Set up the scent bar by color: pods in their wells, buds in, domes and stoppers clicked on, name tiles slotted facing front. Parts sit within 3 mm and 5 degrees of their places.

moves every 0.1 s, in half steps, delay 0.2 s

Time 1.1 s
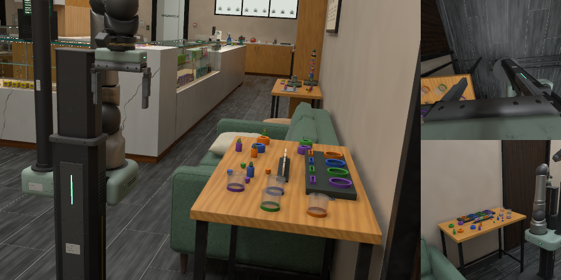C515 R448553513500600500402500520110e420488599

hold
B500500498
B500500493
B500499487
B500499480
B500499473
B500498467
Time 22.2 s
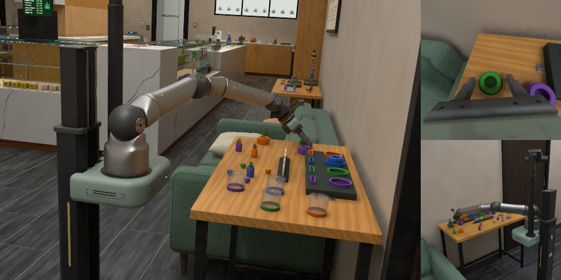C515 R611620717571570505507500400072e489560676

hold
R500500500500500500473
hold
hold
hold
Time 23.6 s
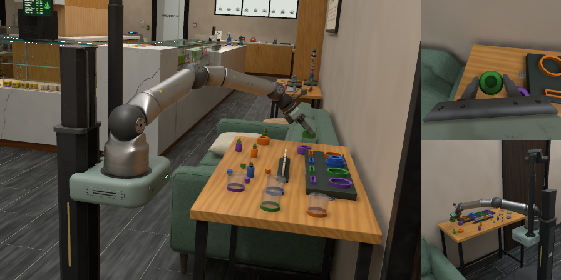C515 R611606707571570502503500400054e486549674

R505496397500516500500
R505494394500516500500
R503494396500516500500
R503496396500516500500
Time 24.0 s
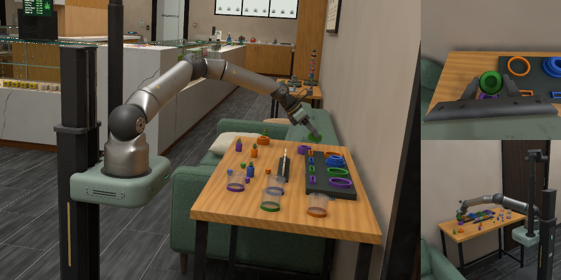C515 R612604681570571493490500401054e485539670

R505496397500514500500
R505494397500514500500
R503494396500516500500
R503496396499516502500
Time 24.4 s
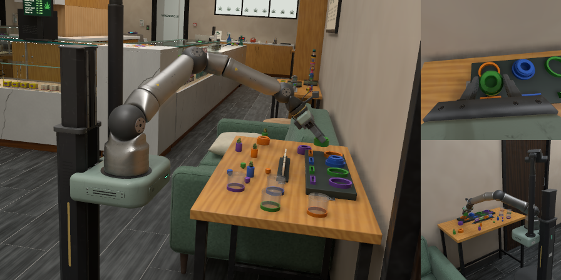C515 R613603658569571485478500402054e487533664

R503496396499516502500e517490478
R503494396498516499500e520486470
R502496397498514499500
R503496396500514500500
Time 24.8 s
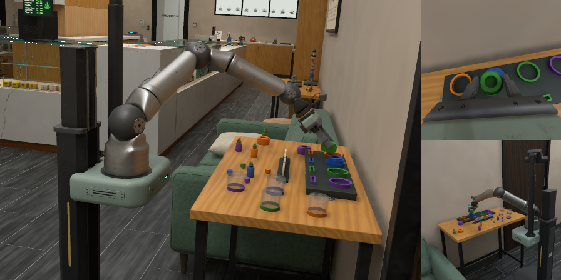C515 R614602635566571477467500406054e491530658

R503504403500514500500
R503514415500512500500
R502526448500508500500
R501532484
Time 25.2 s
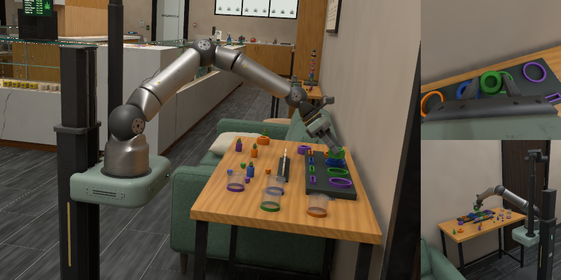C515 R615602612564571469457500410054e496527650

R500524500
R500510500
hold
hold
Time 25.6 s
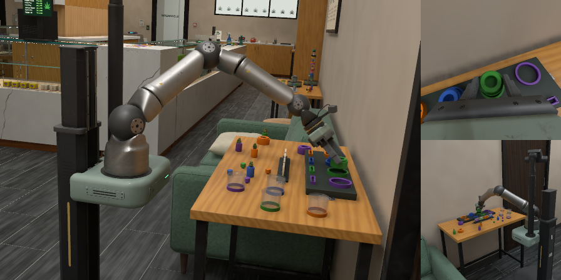C515 R615607608563571468455500411054e498529650

hold
R501510503
R499520504
R499522502
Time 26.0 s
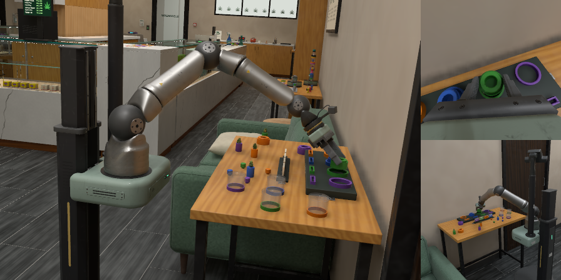C515 R615608608563571468455500411054e498530650

R500518500
R500516500
R500516500
hold
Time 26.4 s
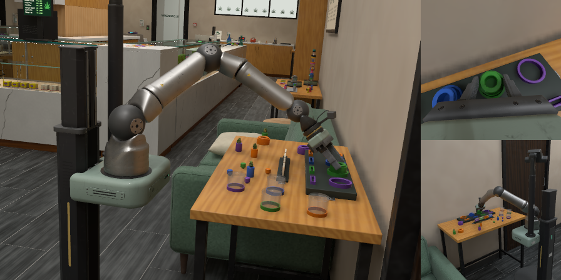C515 R615612609563571468455500411054e499531650

hold
R500502500500500500518
hold
hold
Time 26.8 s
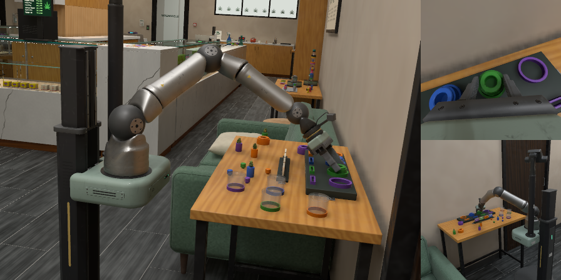C515 R615614609563571468455500411069e500532650

hold
R500496500
R499482502
R496466509500498500500
R483462539501492503500
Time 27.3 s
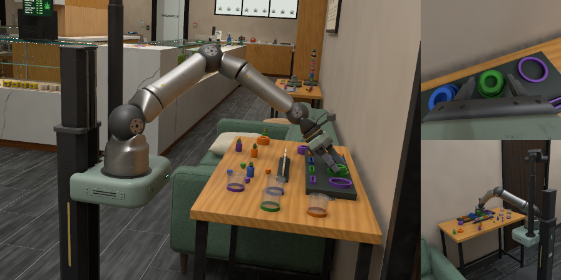C515 R615614609563571468455500411072e500532650

R469468571501486506500
R460480591503482507500
R458492597503480507500
R458494600503478507500
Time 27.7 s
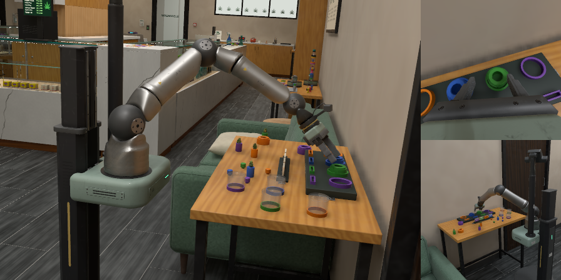C515 R611606617564572472460500408072e494526652

R457496602503478507500
R457494599501480506500
R456496600501480506500
R456496600502480508500
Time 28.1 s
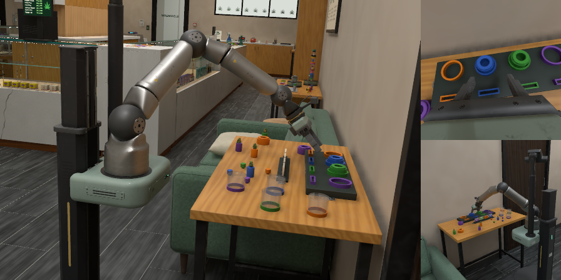C515 R601605642564576485477500403072e481519655

R457494599502480508500
R457494599501480506500
R457496599501478506500
R457496599500478507500
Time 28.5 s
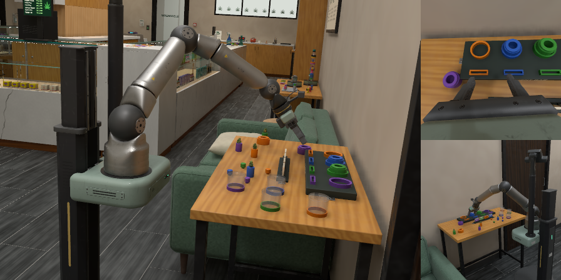C515 R591603664561579495493500400072e474516658

R457494599500480507500
R454494599500480507500
R455496598500480507500
R455496598500480507500
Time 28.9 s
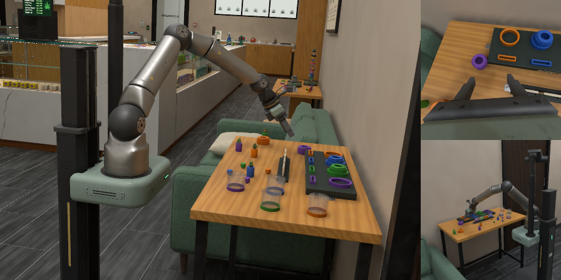C515 R582602683558582504507500400072e470516659

R455496598498478506500
R455494598498478506500
R458496593498480506500
R469512571499486504500
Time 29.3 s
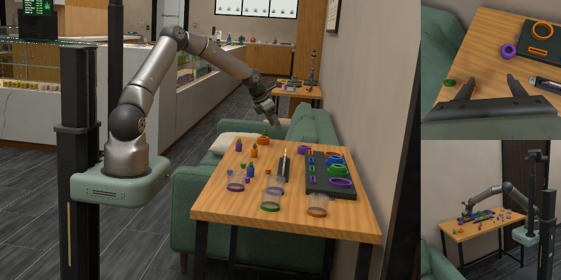C515 R571601708551585513525500403072e465518664

R480526544501492503500
R490528522501496503500
R498524506
R500514500
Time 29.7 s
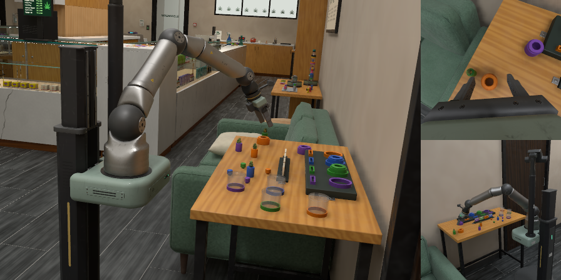C515 R565604721548586517533500406072e465521667

R500506500
hold
hold
hold
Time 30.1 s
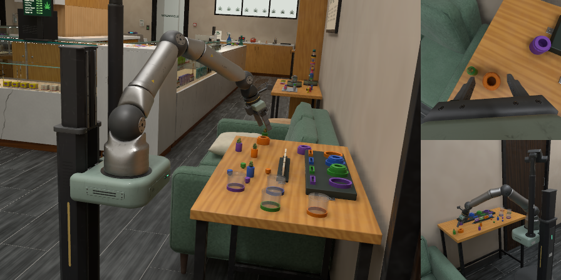C515 R565607722547587517534500406072e466522668

R500512500
R502528501
R502546501
R501554498
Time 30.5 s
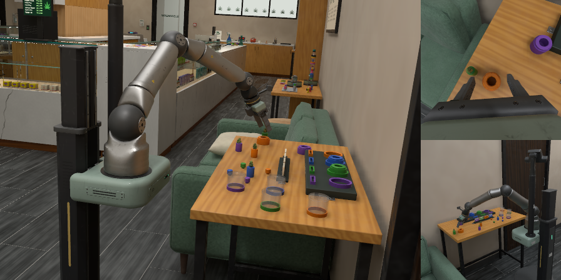C515 R565609722547587517534500406072e466523668

R501544498
R500528500
R499514502
hold
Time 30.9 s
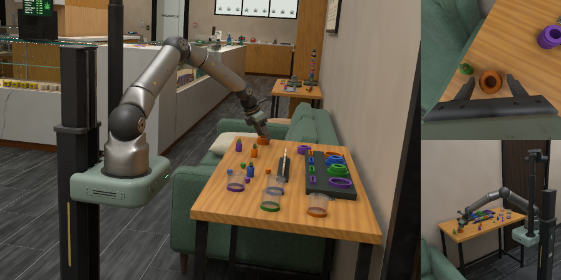C515 R565619722547587517534500406072e469527671

hold
hold
R500500500500498500473
hold
hold
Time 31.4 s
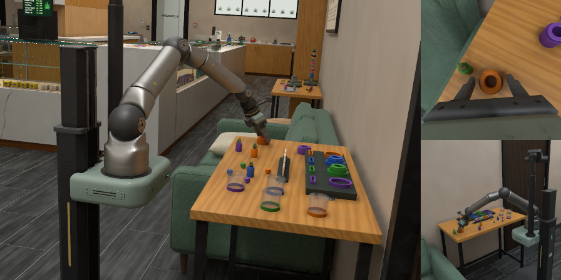C515 R565620722547587517534500406067e469527670

hold
R501488498
R503470495500502500500
R521460480500506500500
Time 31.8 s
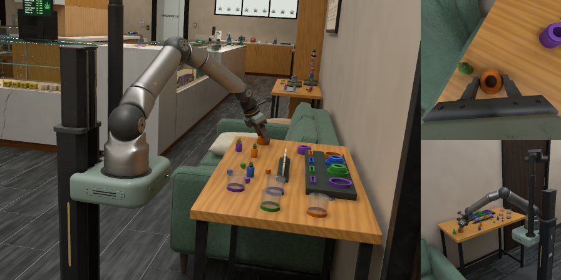C515 R565619722547587517534500406054e469527670

R548462455500510500500
R570472434500514500500
R576478424500516500500
R578482425500516500500
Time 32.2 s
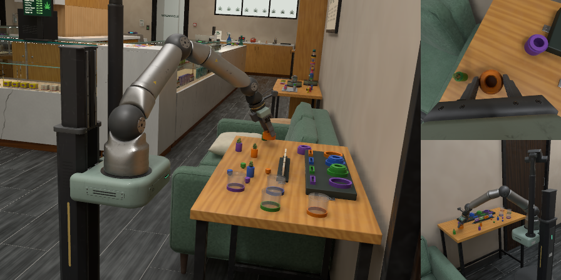C515 R572612715548587515529500404054e470525668

R579484423500516500500
R579484423500516500500
R578484425499516497500
R578484425499516497500
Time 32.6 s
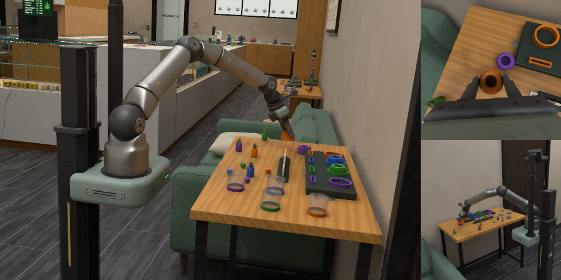C515 R592608696549587508515500401054e483527661

R576484424500516500500
R577484422500516500500
R579484423500516500500
R577488427500516500500
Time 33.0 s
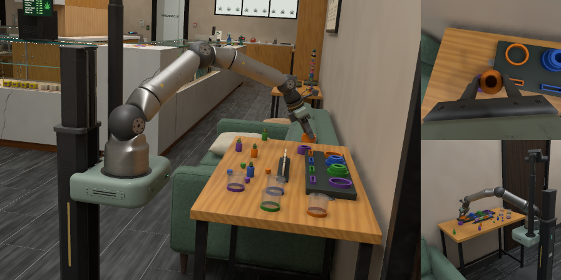C515 R609604679550587501503500400054e495532656

R575494425501516498500e557548473
R557508445501512498500e543550486
R526530476
R505532496
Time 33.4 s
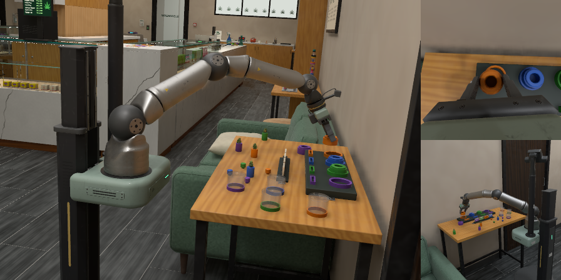C515 R623603664550587496492500400054e504539651

R500518500
R500506500
hold
hold
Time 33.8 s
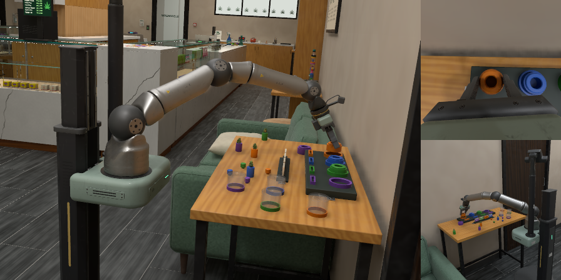C515 R625608663550587496491500400054e507544651

hold
R502510501499500502500
R502518501
R500522500
R498518499
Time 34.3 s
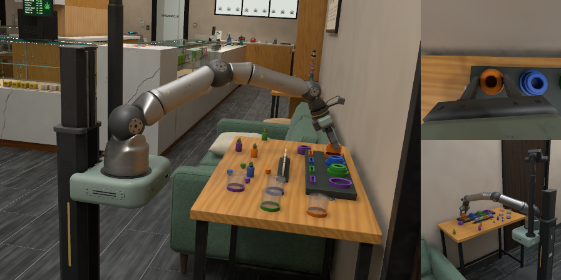C515 R625610663549587496492500400054e508545651

R500518500
R500516500
R500508500
hold
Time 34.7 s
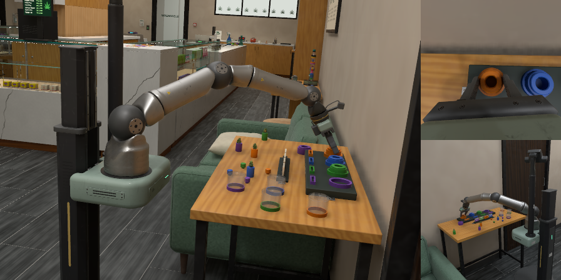C515 R625614663549587496491500400054e508546651

hold
R500502500500502500518
hold
hold
hold
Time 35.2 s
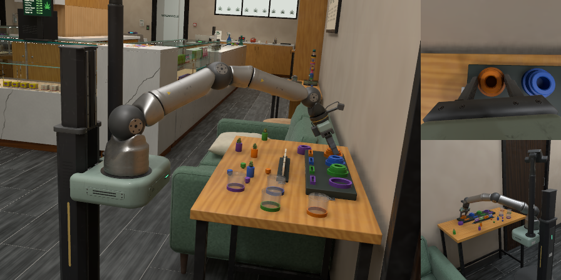C515 R625614663549587495491500400071e508547652

R500488500
R500472500
R492460512498506496500
R479462527498518489500
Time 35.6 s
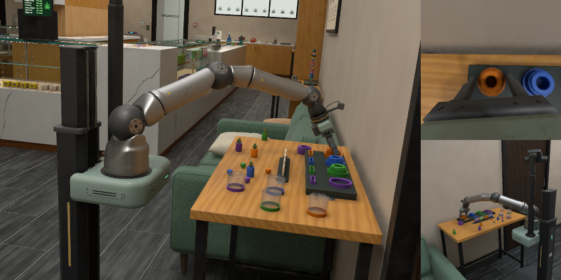C515 R625611663549587495491500400072e508546651

R469472542497528486500
R465480544496532485500
R464488546495532482500
R464488546495532482500
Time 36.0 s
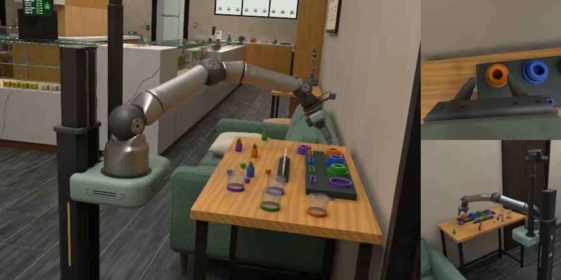C515 R619605671555582484472500404072e499546662

R465488544493532485500
R463488543491532484500
R462488544491532484500
R462488544490532486500
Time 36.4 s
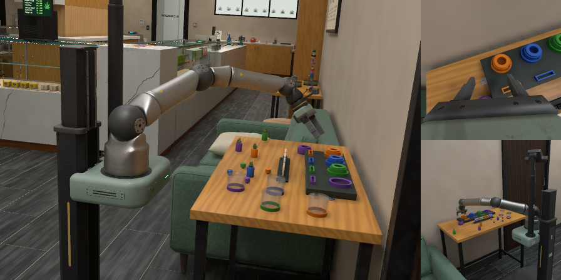C515 R611602681559573466450500413072e490554673

R468500536491528489500
R475518526493520493500
R487528513495512497500
R497526505
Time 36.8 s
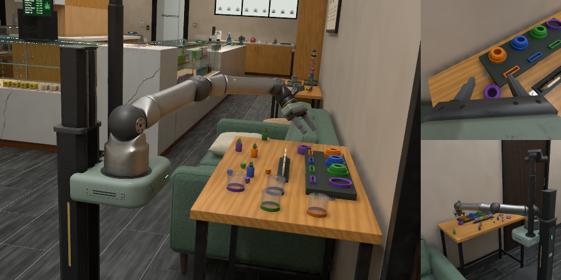C515 R604602689557565450434500425072e491565676

R500518500
R501510498500500500500
hold
hold
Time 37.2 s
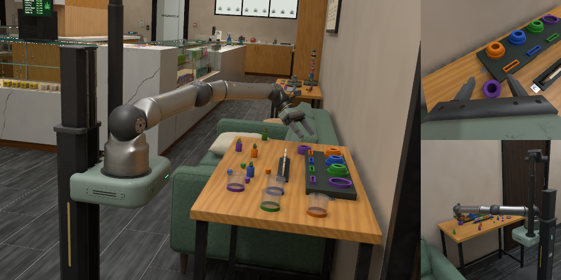C515 R603606689556564448432500427072e492568676

hold
R500514500
R501530503
R501546503
R500552500
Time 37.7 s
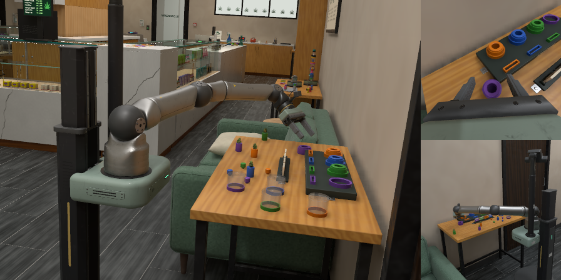C515 R604609690556564448432500427072e492570677

R500544500e502514501
R500528500e503504499
R500514500
R500504500
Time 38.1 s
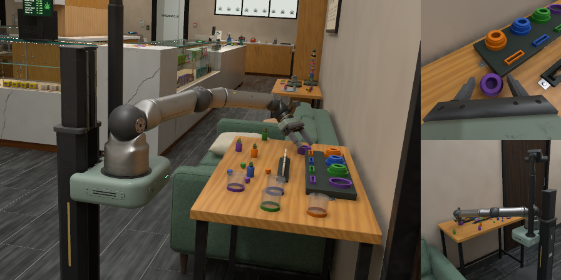C515 R604618690556564448432500427072e492573677

hold
hold
R500500500500500500473
R500500500
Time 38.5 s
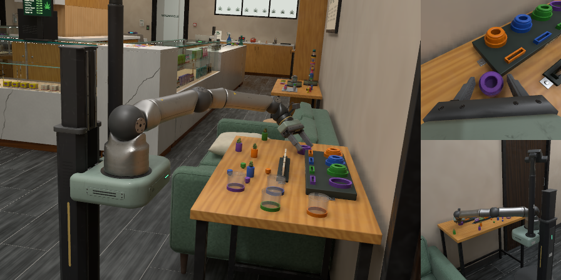C515 R604619690556564448432500427072e492573677

hold
hold
R500498500
R501482498
R501462496
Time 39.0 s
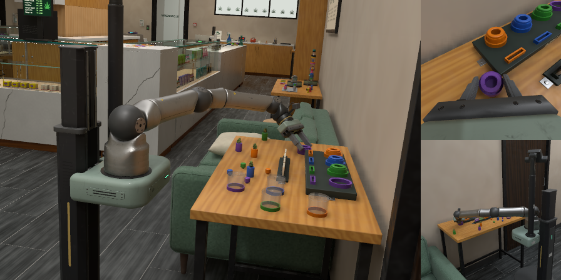C515 R604619690556564448432500427054e492573677

R500440476
R502432448
R505448419
R506474407
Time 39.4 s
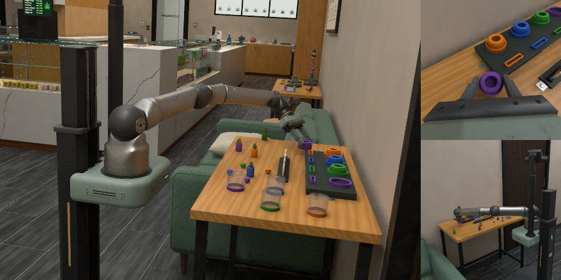C515 R604610686556564448432500427054e489565678

R504488399
R505492397
R504494399
R505496397
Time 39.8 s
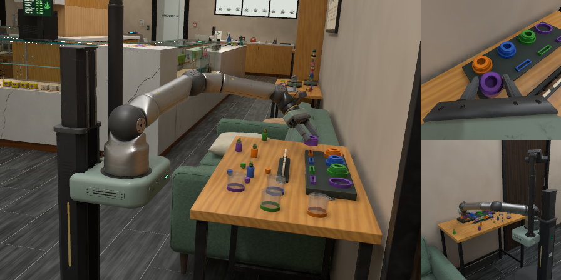C515 R605604668556564448432500427054e484557678

R505496397500498500500
R505494397
R505492397
R506494395
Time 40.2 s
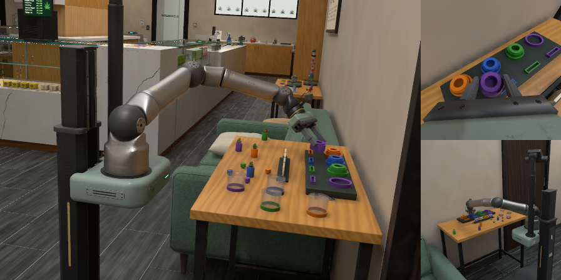C515 R606603642557564449433500426054e485546674

R505496397
R505496397
R505494397
R505494397
